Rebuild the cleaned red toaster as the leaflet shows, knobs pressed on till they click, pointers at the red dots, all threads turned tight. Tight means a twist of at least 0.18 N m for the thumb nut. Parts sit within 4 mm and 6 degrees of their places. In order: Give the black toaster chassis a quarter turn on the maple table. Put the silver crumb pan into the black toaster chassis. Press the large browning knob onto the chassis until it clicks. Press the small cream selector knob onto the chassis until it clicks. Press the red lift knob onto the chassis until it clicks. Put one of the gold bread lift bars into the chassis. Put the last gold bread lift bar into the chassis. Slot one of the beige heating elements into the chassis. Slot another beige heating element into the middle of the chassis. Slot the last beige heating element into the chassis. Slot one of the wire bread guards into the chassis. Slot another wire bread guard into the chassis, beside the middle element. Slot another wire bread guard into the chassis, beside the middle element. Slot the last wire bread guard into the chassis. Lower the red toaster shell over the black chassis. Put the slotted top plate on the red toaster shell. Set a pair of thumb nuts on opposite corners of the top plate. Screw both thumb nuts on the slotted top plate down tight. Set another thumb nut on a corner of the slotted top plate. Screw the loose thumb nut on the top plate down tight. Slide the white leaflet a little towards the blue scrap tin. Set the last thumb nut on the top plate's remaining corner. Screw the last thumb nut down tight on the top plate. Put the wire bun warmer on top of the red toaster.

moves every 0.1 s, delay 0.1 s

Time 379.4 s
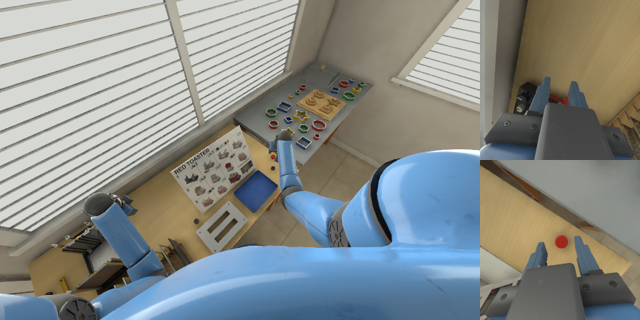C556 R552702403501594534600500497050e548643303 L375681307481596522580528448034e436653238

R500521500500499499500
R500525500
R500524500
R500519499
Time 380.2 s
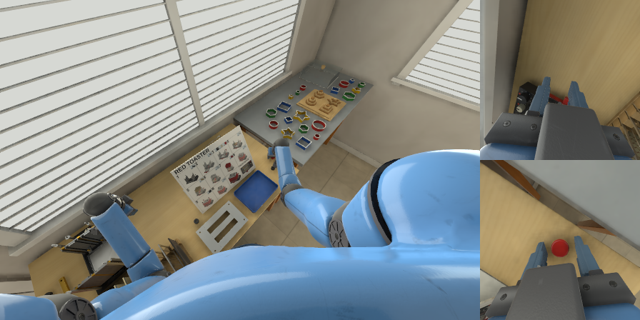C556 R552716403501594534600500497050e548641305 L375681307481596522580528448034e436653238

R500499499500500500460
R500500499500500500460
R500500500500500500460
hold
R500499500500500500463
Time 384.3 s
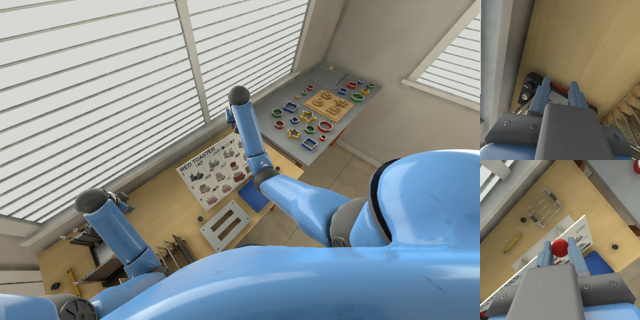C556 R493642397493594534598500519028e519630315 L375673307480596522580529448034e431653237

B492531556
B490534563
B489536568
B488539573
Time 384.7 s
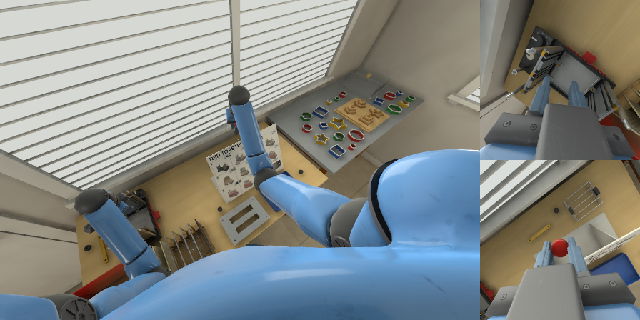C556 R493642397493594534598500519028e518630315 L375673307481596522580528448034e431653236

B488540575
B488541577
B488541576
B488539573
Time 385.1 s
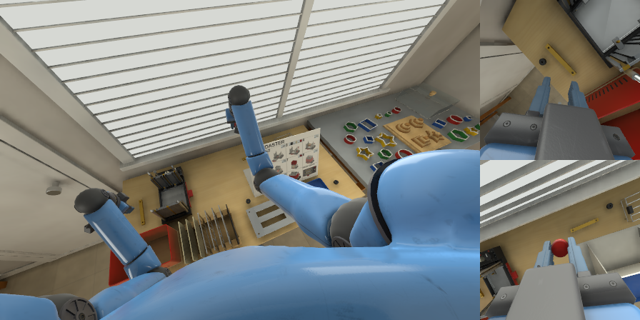C556 R493642397494594534598500519028e523630315 L375673307481596522580528448034e434653240

B489537570
B490534563
B491530556
B493525548
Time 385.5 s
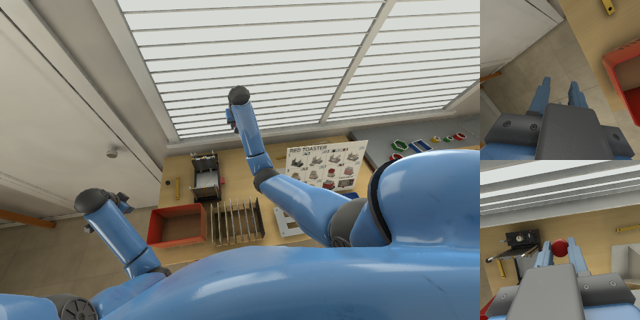C556 R494641398494594534598500519028e520630315 L376674307481596522581528448034e433653238

R503500500500500501500 B495520539
B496515528
B498509517
hold
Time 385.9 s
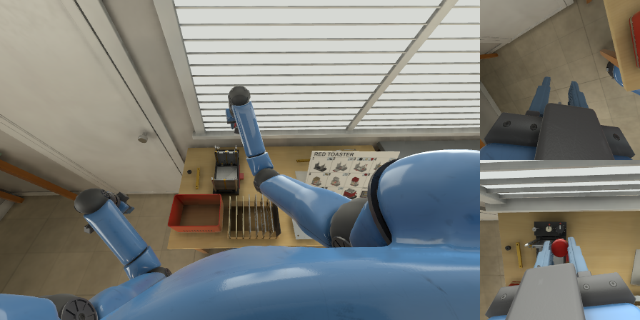C556 R494641398493594535598500519028e524631316 L376674307481596523581528448034e435653240

hold
hold
hold
hold
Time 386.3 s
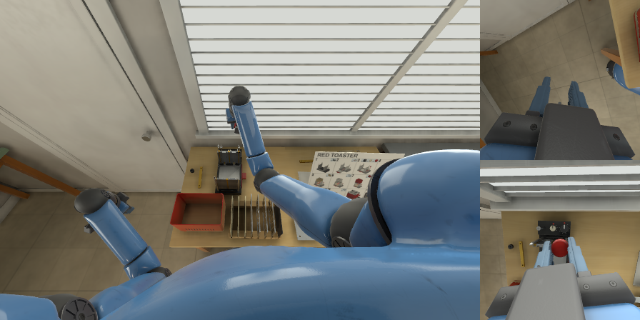C556 R493642397493594534598501519028e522631315 L375673307481596522580528448034e433653240

hold
R493508501502499501500
R487519505504498502500
R481528508505498502500
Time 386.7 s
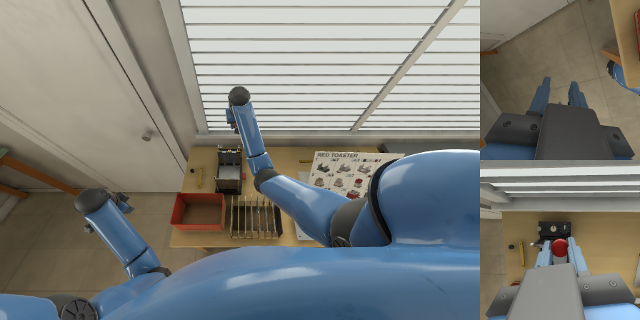C556 R492644398492593536598501520028e523632314 L375673307481596522580528448034e434653240

R477533510506498502500
R475537510505498502500
R474537509
R475538508499499500500
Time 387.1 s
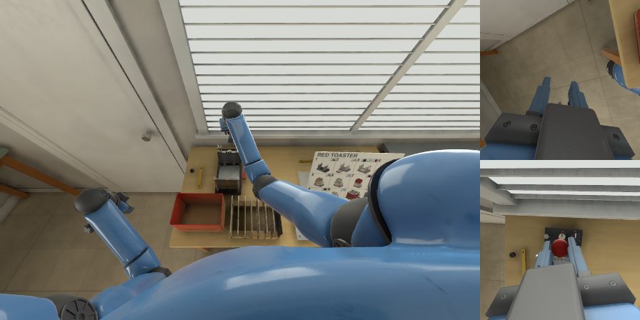C556 R480662403488590542597502523028e520634310 L375673307481596522580528448034e434653240

R477537507496498498500
R481534503495499497500
R485530499494500498500
R490521497496500499500
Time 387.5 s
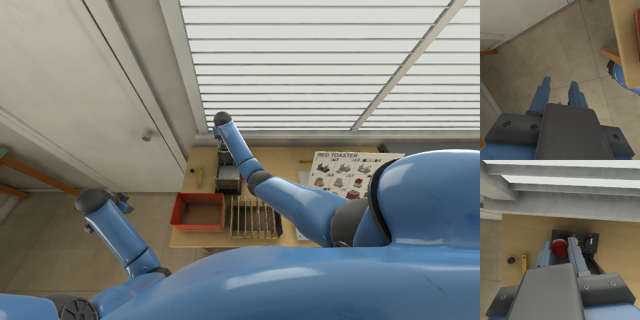C556 R471677404491593535597500524028e515628314 L375673307481596522580528448034e434653240

R494513496498500499500
R497506497
hold
hold
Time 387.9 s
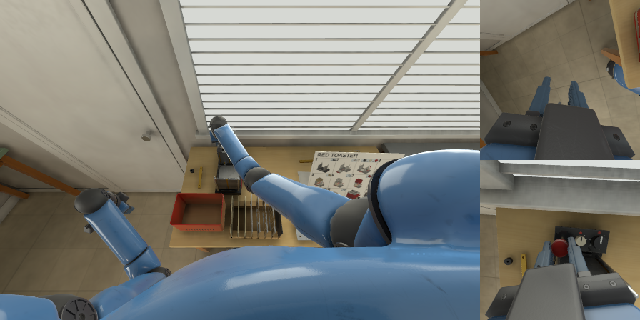C556 R469681404492594533597500524028e514628315 L375673307481596522580528448034e434653240

hold
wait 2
R501500500
hold
hold
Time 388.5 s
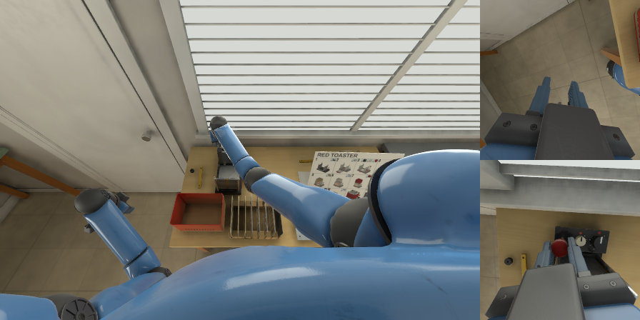C556 R469681404492594533597500524028e514628315 L375673307481596522580528448034e434653240

R500499500
hold
R500500500
R500504500
R500507500500499500500
R500508500
R500508500
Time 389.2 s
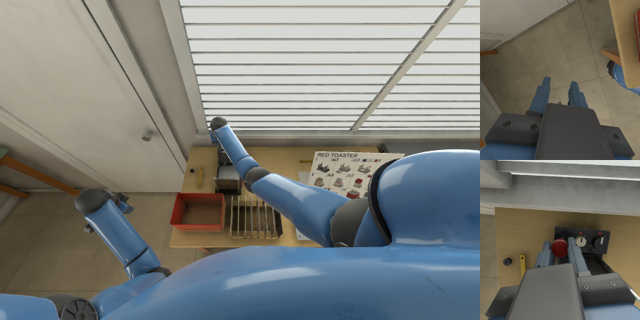C556 R469683404492594533597500525028e514627315 L375673307481596522580528448034e434653240

R500509500
R500508500
R500507500
R500508500
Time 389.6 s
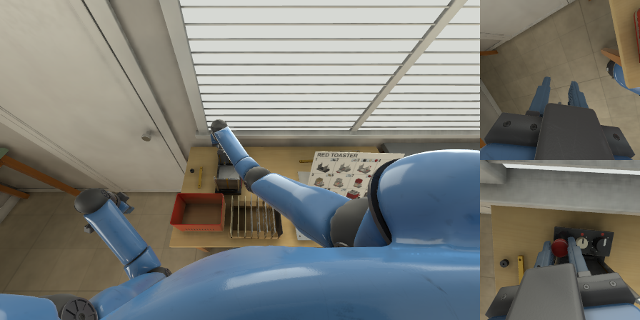C556 R469687404492594533597500525028e514627316 L375673307481596523580528448034e434653240

R500511500500500500500
R500514500
hold
hold
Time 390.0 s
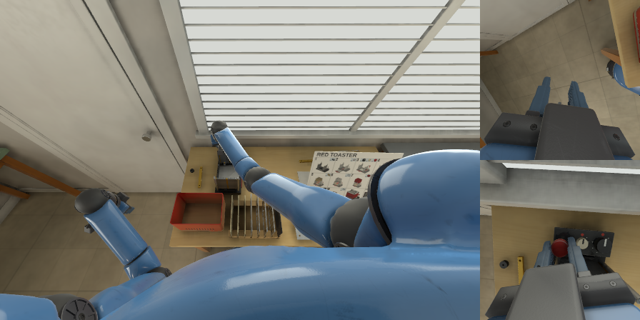C555 R469687405491593535597500525028e513627317 L375673308481595523580529448034e433653241

hold
R500509501
R500504501
R500501501
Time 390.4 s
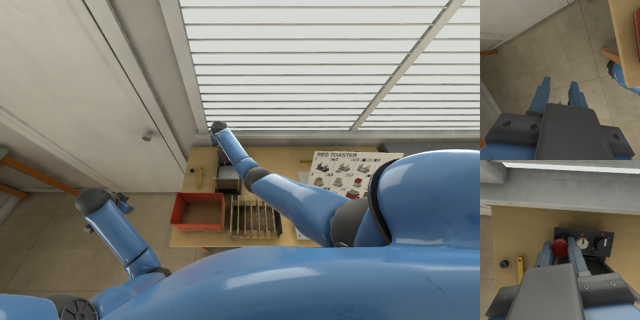C555 R469687404492594534597500525028e514628316 L375673307481596523580528448034e433653241

R500498501
R500497501
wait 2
R500497501500500501512
hold
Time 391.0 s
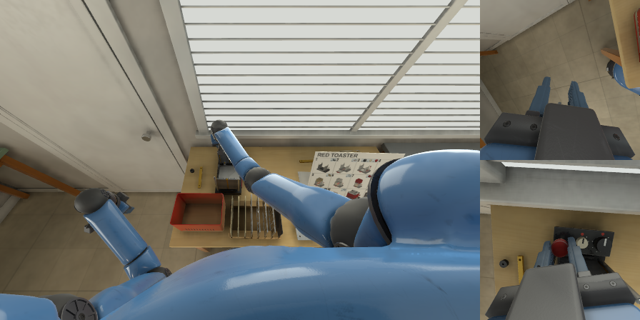C556 R470687404492594533597500525028e514628315 L375673307481596522580528448034e434653240

hold
hold
hold
R500499499500500500500
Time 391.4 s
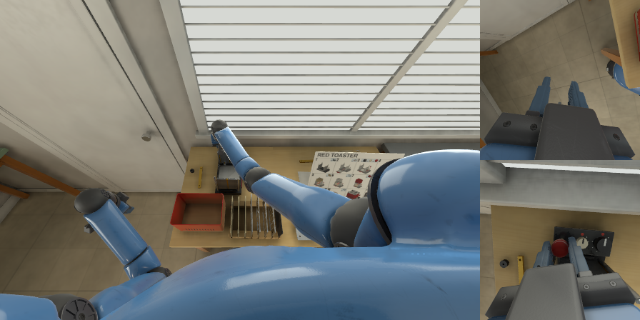C556 R469686404491594533597500525040e514627315 L375673307481596522580528448034e434653240

R500493499 L506501505500499500496
R500480500 L515503513500498499500
R509472499 L524507522499495497500
R524471498 L532511529498491495500
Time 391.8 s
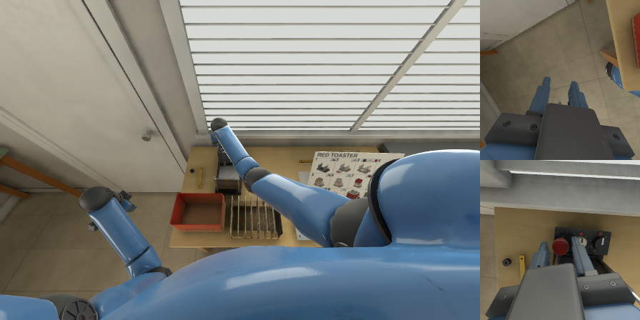C556 R470680404492594533597500525040e515628315 L380674311481596522582527450030e434653242

R538474497 L537514533498489494500
R548477497500502500500 L538516533498488494500
R552480497502504500500 L538517533497487494500
R553481496504507500500 L537518533497487494500
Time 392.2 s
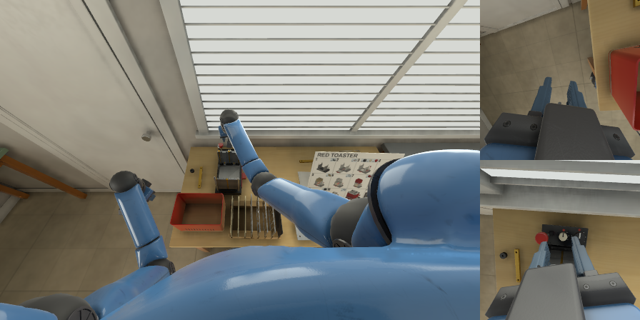C556 R487668402492594534597500523040e524635311 L396681325486598515592518464030e434651249

R553482494505510500500 L535518533498487494500
R552482492505511501500 L535519533497487494500
R552481491505511501500 L535519534497487494500
R552482490506512501500 L535519534497487494500
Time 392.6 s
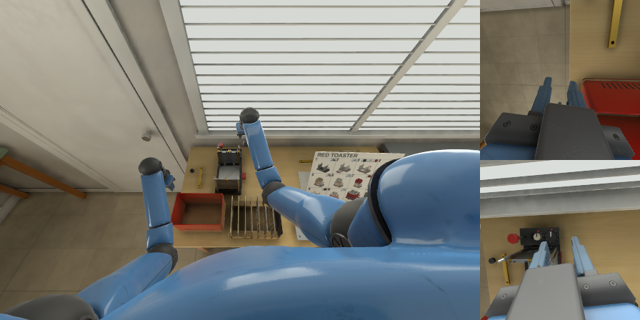C556 R510660400496590543600501509040e534641304 L412690340492599507598509483030e435648262

R552482487506512501500 L535520533497487494500
R551481485506512502500 L534520533497487495500
R550481484507512502500 L532520532497490497500
R550481482508511502500 L529518528
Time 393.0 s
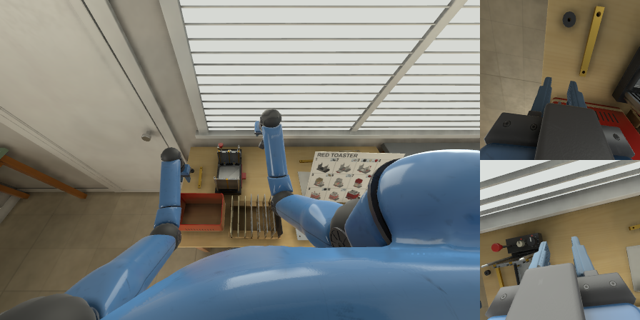C556 R535650393502585553599504489040e541646296 L429700356499600500600501504030e437641277

R550481480508512503500 L524515522500499499500
R548481479508512504500 L516511515
R545482479508512504500 L509506509
R541483480508512504500
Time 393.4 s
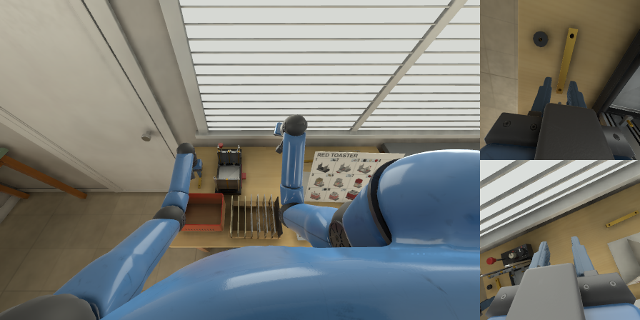C556 R556642384508578562595513473040e547649287 L437706364499600499600501505030e440636285

R532487485507509503500
R522493491505506502500
R512497496503504501500
R505499499
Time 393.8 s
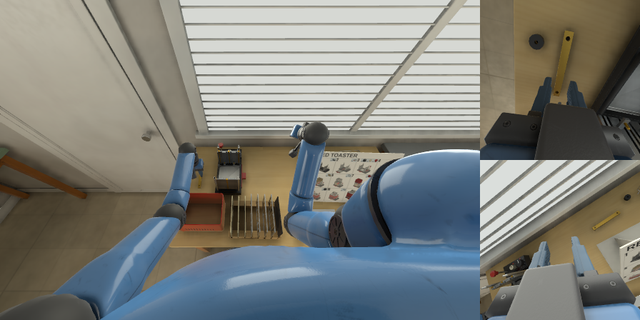C556 R566638379511573567592519464040e550651283 L437706364500600500600500505030e440636285

hold
hold
hold
L501509500
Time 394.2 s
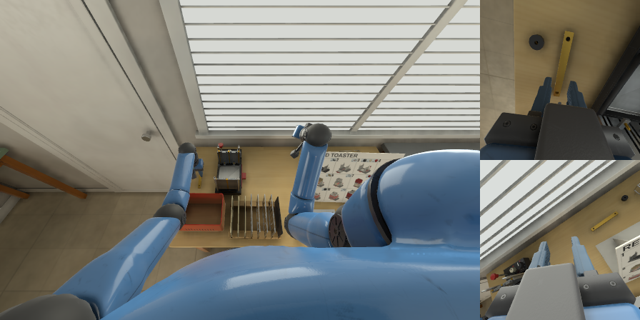C556 R567638379512573567591519464040e550651282 L437706364500600500600500505030e440636285

L501519501501499500500
L501523502
L500521501
L500516500
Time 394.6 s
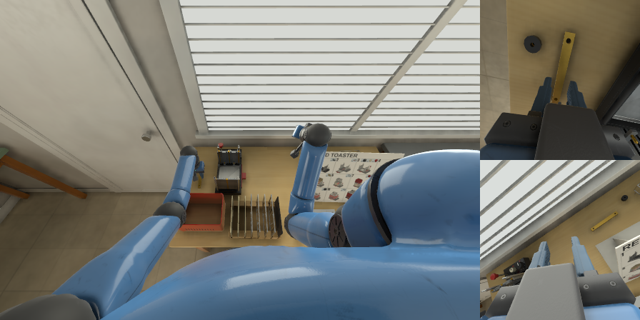C556 R567638379512573567591519464040e550651282 L437715364500600500600500505030e440634287

L500512500
L500506500
hold
hold
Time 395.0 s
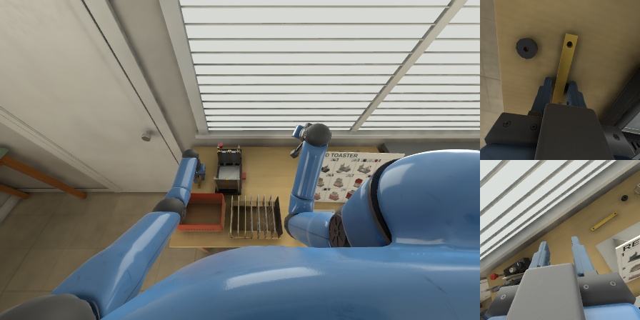C556 R567638379512573567591519464040e550651282 L437718364500600501600500505030e440633289

L500499500500500499470
hold
hold
hold
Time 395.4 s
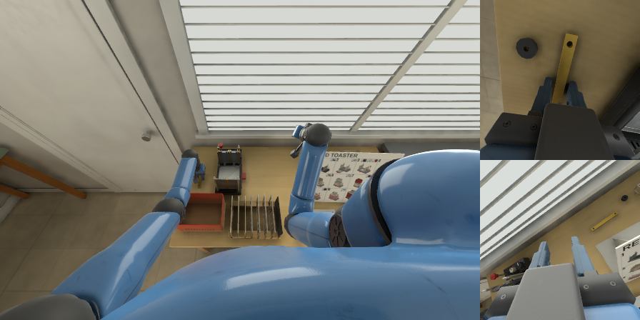C556 R567638379512573567591519464040e550651282 L437718364501600501600499505019e440633289

hold
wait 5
L500500501
hold
hold
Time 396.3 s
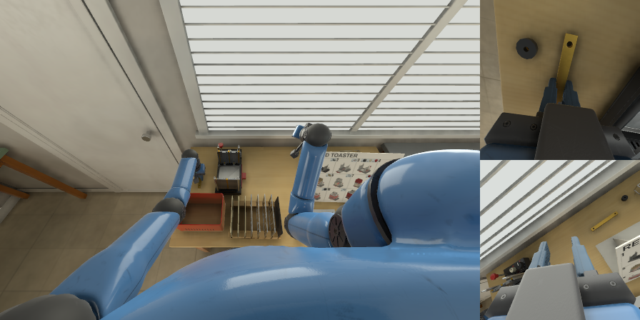C556 R567638379512573567591519464040e550651283 L437718365501600501600499505015e440632289

hold
L500490500
L502479500
L512469499500501501500
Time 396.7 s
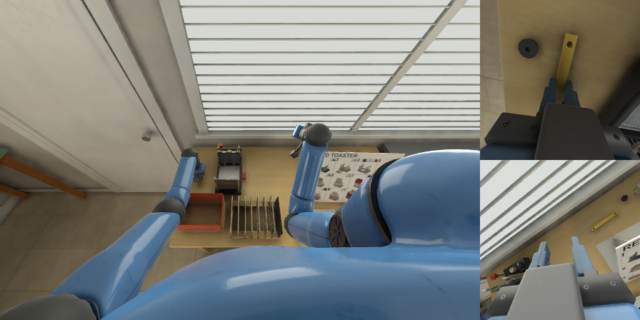C556 R567638379512573567591519464040e550651282 L438714365501600501600499505015e440634287

L523462499
L531462499499502500500
L537466499499503500500
L543475500500503500500
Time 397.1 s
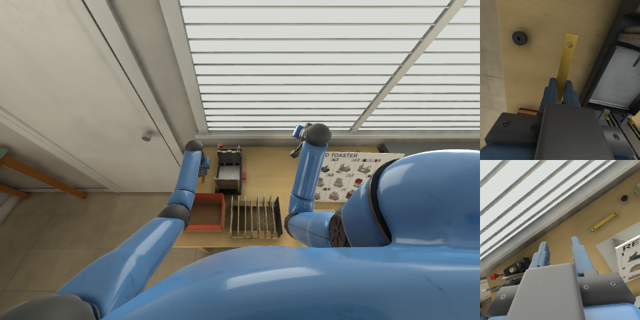C556 R567638379512573567591519464040e550651283 L451698364500600501600500502015e445636284

L547485500500502500500
L544496500500502500500
L539503500500503500500
L529504500
